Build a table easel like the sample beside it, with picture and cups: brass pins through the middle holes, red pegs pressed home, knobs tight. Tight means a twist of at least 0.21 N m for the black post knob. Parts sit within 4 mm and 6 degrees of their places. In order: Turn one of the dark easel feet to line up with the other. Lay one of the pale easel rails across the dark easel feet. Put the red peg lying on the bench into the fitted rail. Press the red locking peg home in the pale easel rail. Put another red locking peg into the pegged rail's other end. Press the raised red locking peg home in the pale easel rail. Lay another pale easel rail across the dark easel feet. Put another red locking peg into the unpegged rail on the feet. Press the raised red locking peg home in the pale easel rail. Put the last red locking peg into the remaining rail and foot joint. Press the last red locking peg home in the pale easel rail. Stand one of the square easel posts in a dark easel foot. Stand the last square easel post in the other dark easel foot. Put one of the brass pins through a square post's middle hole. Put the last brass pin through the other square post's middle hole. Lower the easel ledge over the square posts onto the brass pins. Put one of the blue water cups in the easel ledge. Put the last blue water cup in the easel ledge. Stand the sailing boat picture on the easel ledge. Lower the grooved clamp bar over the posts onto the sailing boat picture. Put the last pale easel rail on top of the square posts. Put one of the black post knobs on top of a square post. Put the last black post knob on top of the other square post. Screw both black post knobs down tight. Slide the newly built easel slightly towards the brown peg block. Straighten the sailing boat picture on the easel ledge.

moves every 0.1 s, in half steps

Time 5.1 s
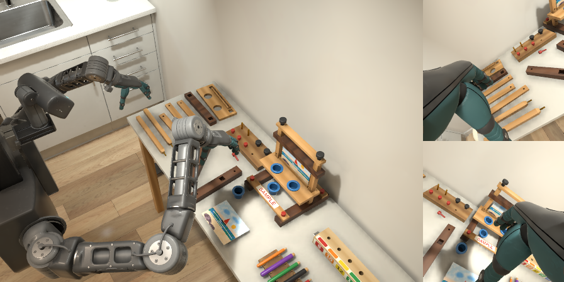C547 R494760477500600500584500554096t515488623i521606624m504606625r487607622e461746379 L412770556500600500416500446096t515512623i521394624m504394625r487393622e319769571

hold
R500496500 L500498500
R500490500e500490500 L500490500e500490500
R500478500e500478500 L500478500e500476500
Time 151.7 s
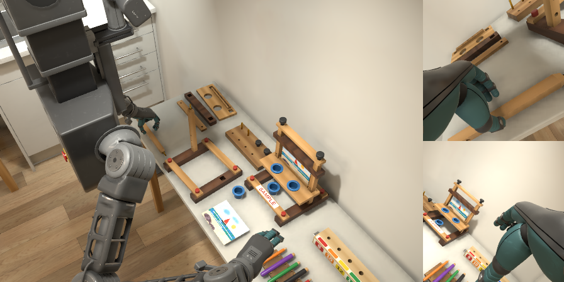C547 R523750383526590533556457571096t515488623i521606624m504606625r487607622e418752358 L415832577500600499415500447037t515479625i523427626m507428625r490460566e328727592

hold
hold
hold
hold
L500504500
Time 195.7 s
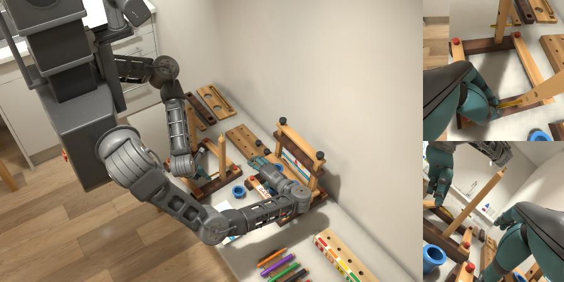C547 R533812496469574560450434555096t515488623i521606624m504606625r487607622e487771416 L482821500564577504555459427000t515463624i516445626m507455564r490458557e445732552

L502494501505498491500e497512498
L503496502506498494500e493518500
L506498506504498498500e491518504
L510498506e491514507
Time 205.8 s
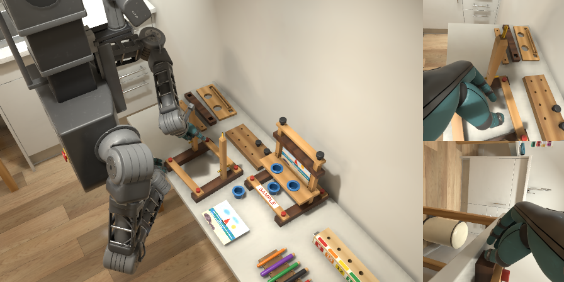C547 R434838527539557573412500547009t515535624i521559625m504559626r488560622e423782398 L476789524567574508554459427012t515473625i515433625m507457574r490460566e432721580

hold
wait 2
Lt500501500i500498501
Lt499509501i500488502m499499511
Lt499523502i501476502m498489532
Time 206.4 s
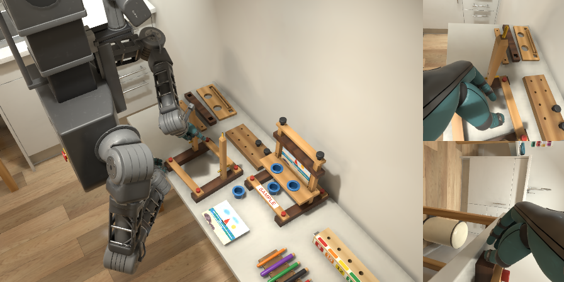C547 R434838527539557573412500547010t515534624i521559625m504559626r488560622e423782398 L476789524567574508554459427017t515475625i515429626m506457577r490460566e432721580

Lt500533499i504469499m497463546
Lt501529497i508475497m500446536
Lt501518497i507486497m502455518
Lm502471502
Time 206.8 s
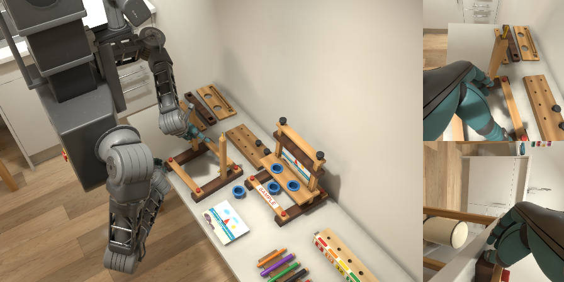C547 R434838527539557573412500547010t515534624i521559625m504559626r488560622e423782398 L476789524567574508554459427094t515510624i522396625m505407626r490460566e432721580

Lm501487499
hold
L505492503503504499500t500496501i500503501m500504500
L513478510506508501500t500491503i500506502m500507501r500500498e510458499
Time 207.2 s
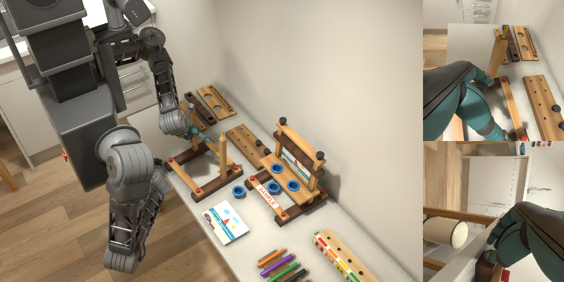C547 R434838527539557573412500547010t515534624i521559625m504559626r488560622e423782398 L477788525567574508553459426096t515511623i523395625m506395625r490460566e432720580

R498498499 L523458520511514502500t500495501i500501500m500501500r499500500e515414497
R497498498e498500499 L536438530517524503500t499500500i500501500m500499500r500500501e510394499
R493498496e493498496 L542432543520528505500t500503499i500498499r500500501e492408509
R491498492 L538440554521530508500i501496499
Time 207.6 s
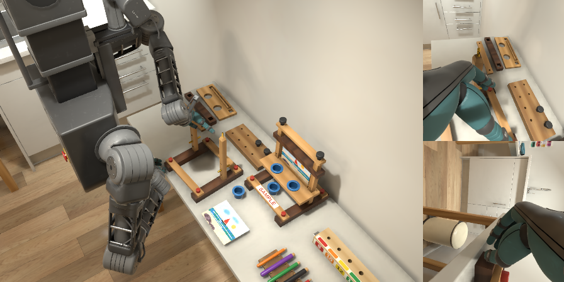C547 R433837527539557573412500547010t515534624i521559625m504559626r488560622e423782397 L484777531567574506542469415093t515507624i523402627m506398625r490460566e433702581

R489496491 L531456567520532509500t500501500i501494498
R490496489 L524474577519532511500i501496499
R491492488 L518492587519532511500e444474544
R496486484 L512508595518530513500e437486549
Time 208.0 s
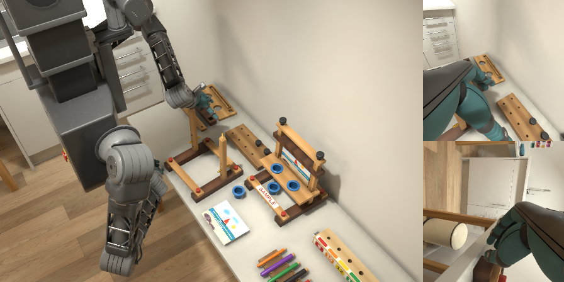C547 R431836525539557573412500547010t515534624i521559625m504559626r488560622e421781395 L489771546561579501522484404096t515509624i524398626m506398625r490460566e424692589

R501480482 L508518602517530515500i499500500
R508476482 L507522604517532515500
R510474483 L506522605517532515500i500501500
R510476483 L506522605519530516500
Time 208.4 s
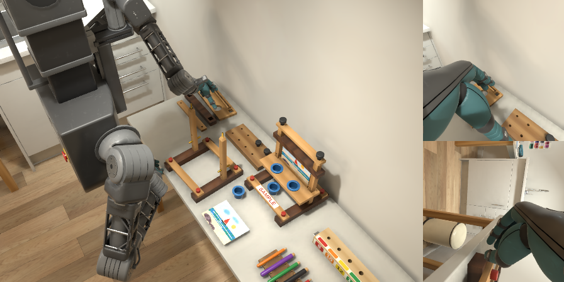C547 R432831521539557573412500547010t515534624i521559625m504559626r488560622e421779390 L490775568552585498501497400096t515509624i523398626m506398625r490460566e410690598

R512476484 L507522604519530516500e445504526
R513474482 L507522604517530515500e434528533
R511476481e497488482 L506524605517530515500e429546535
R510476483e496490484 L507524604517532515500e435546527
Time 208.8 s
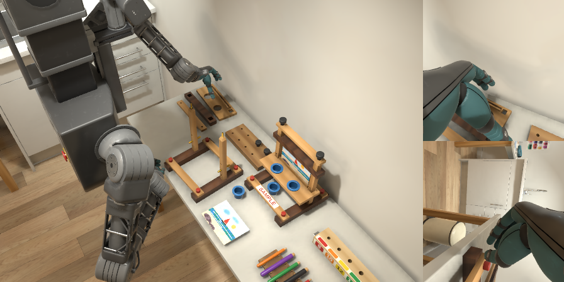C547 R434826517539557573412500547010t515534624i521559625m504559626r488560622e421776386 L491780590542591499478509403096t515509624i524398625m506398625r490460566e396694604

R512476484e498492483 L505524603517532515500e446536517
R512474484 L505524603517530515500e455532513
R510476483 L505530598517530515500e470530508
R512476484 L504540588515532514500e478532506
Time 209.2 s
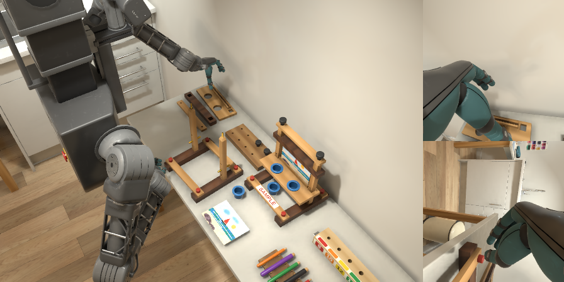C547 R436821513539557573412500547010t515534624i521559625m504559626r488560622e421775383 L491786612531595501455516412096t515509624i524398625m506398625r490460566e387702607

R512476484 L501552577514532513500e491532504
R509478484 L500564567513532514500e503538499
R508482486 L499580553511534513500e504548498
R509484489 L495594541509534512500e515556495
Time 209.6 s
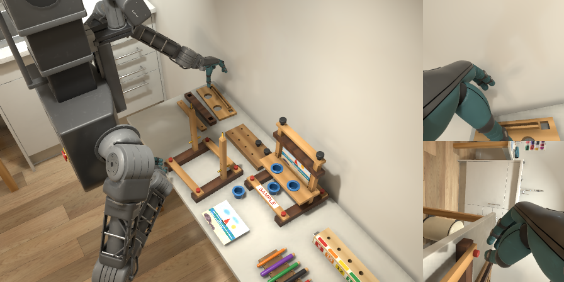C547 R439816510539557573412500547010t515534624i521559625m504559626r488560622e421773379 L491800626521598504434517427096t515509624i524398625m506398625r490460566e387710607

R506486490 L491602532508534514500e521560492
R506486490 L492604525508534514500e524558486
R505490491 L492602521507530511500e531560483
R505490496 L495590516507522509500e530558480
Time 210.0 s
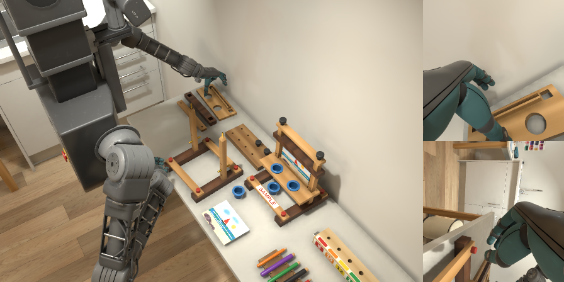C547 R440813508539557573412500547010t515534624i521559625m504559626r488560622e422772377 L489822632512599505416513447096t515509624i524398625m506398625r490460566e392722604

R504494498 L498570511504514505500e523550481
L500542504e513532486
R501500498 L499520502e506518494
L500508500500500500500e501508498
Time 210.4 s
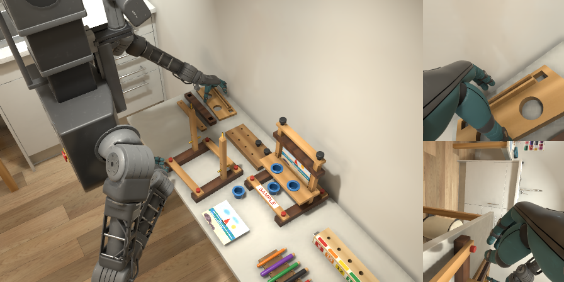C547 R440813507539557573412500547010t515534624i521559625m504559626r488560622e422771377 L488832634510599506413512452096t515509624i524398625m506398625r490460566e396729601

L500502500e500502500
R500498500
hold
hold
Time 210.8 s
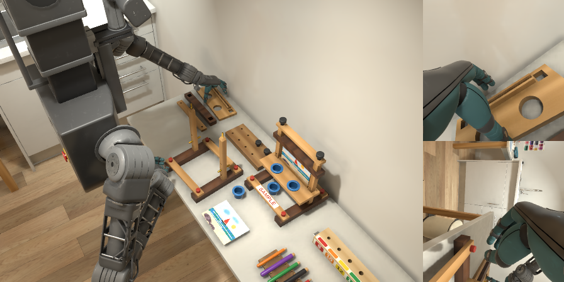C547 R440813507539557573412500547010t515534624i521559625m504559626r488560622e422771377 L488832634510599506413512452096t515509624i524398625m506398625r490460566e396729601

L500506500
L500512500
L498522499
L498526499
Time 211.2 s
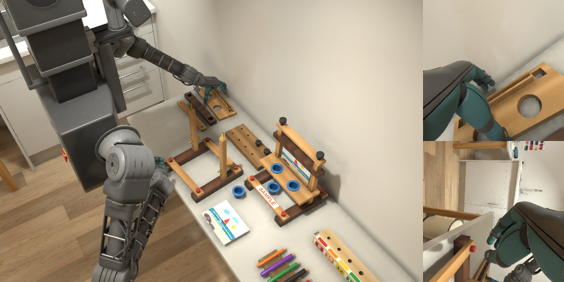C547 R440813507539557573412500547010t515534624i521559625m504559626r488560622e422771377 L488835634510599506413512452096t515509624i524398625m506398625r490460566e396731601

L498524499
L502516501
hold
L500502500
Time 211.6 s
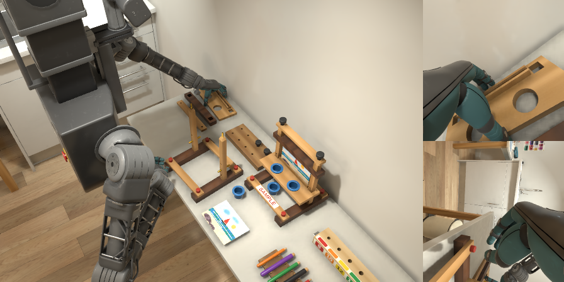C547 R440813507539557573412500547010t515534624i521559625m504559626r488560622e422771377 L488838634510599506413512452096t515509624i524398625m506398625r490460566e397734599

hold
hold
Lt500495500i500505500m500505500
hold
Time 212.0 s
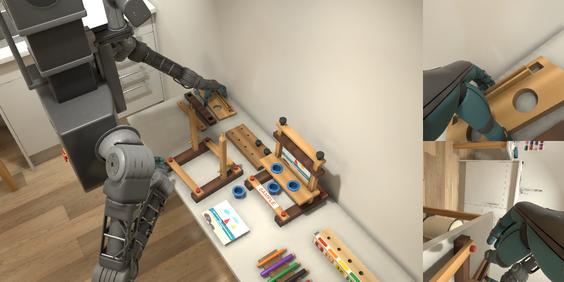C547 R440813507539557573412500547010t515534624i521559625m504559626r488560622e422771377 L488838634510599506413512452089t515505625i524402626m506401625r490460566e397734599

Lt500495500i500505500m500505500
Lt500496500i500505500m500505500
Lt500499500i500505500m500505500
Li500499500m500505500
Lt500493501i500501500m500501500
Lt500484502i499505501m500504500r500500497
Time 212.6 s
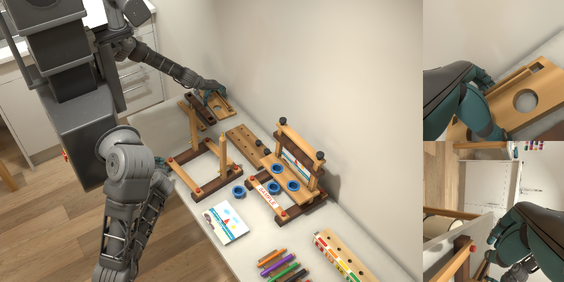C547 R440813507539557573412500547010t515534624i521559625m504559626r488560622e422771377 L488838634510599506413512452083t515504624i524405625m506406625r490460566e397734599

Lt501476501i499510501m500508500
Lt501477501i499511501m500510500r500500497
L502498501r500500497
L502484501
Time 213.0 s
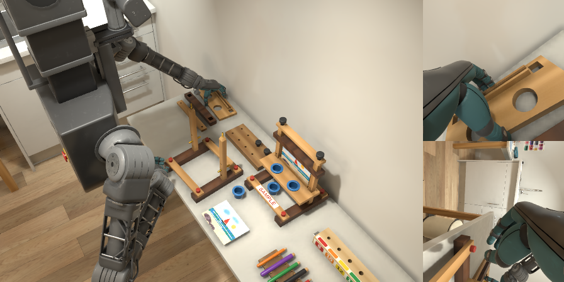C547 R440813507539557573412500547010t515534624i521559625m504559626r488560622e422771377 L488838634510599506413512452080t515501625i524406625m506405625r490460562e397734599

L501466498r500500497
L500436496r500499497
L499412486e465444528
L499396474500498500500r500499497
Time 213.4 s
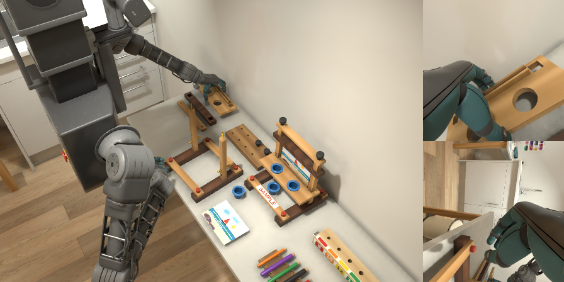C547 R440812507539557573412500547010t515534624i521559625m504559626r488560622e422771377 L488827632510599506413512452080t515501625i524406625m506406626r490459559e392726603

L499394462
L499394458
L500396456500498500500t500479500r500499499
L500396456
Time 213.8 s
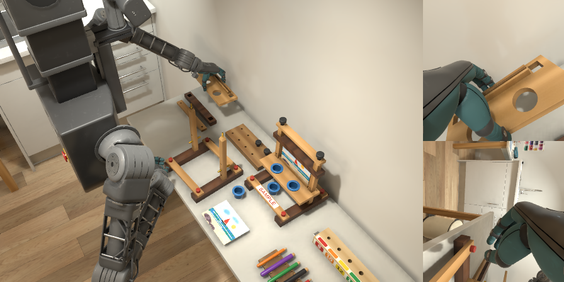C547 R440813507539557573412500547010t515534624i521559625m504559626r488560622e422771377 L488805624510599506414512451080t515501625i524406625m506406626r490458556e383714607

L498396455
L497396457499498502500
Re502500501 L497396457e477456503
L500396456500498500500e481458501
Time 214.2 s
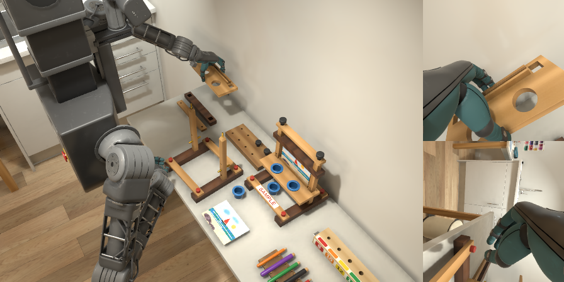C547 R440813507539557573412500547010t515534624i521559625m504559626r488560622e422771377 L487783614510599506414512450080t515501624i524406625m506406626r490457556e377705608

L498396455e487462499
L496404447500498500500
L496412435
L495432418499496502500
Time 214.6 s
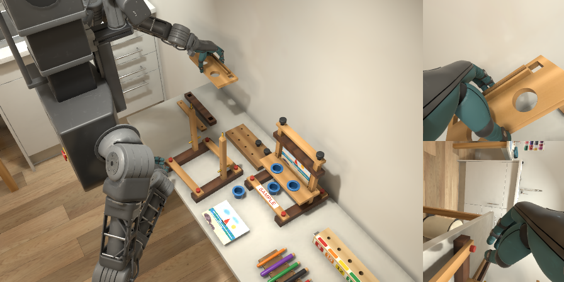C547 R440813507539557573412500547010t515534624i521559625m504559626r488560622e423771377 L487763603510599507415512448080t515501624i524406625m506406626r490457556e374698608

L491448404499496502500
L490470394500496500500
L488488391500496500500e541482494
L489498389500496500500
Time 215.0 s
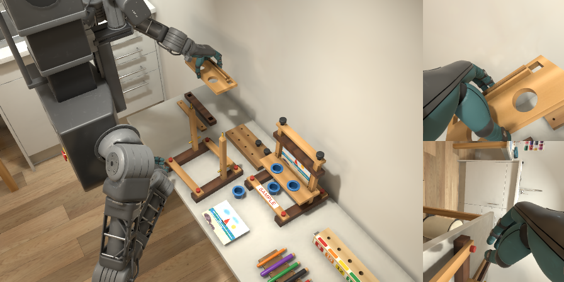C547 R440813507539557573412500547010t515534624i521559625m504559626r488560622e423771377 L485755581510599507417512446080t515501624i524406625m506406626r490457556e380695607

L487500388500496500500
L487500388499496502500
L486500390499496502500
L483502390500496500500
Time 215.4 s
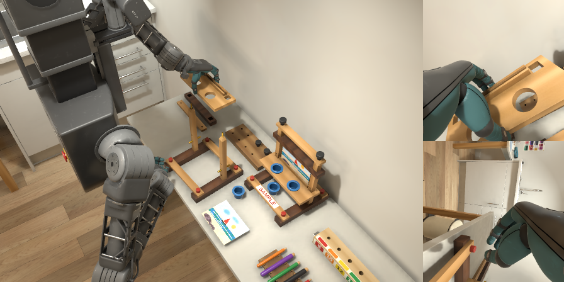C547 R440813507539557573412500547010t515534624i521559625m504559626r488560622e422771377 L482755558509599507419512443080t515501624i524406625m506406626r490457556e394692604

L481502389500494500500e590484465
L482502388
L482506392499496502500
L484520412
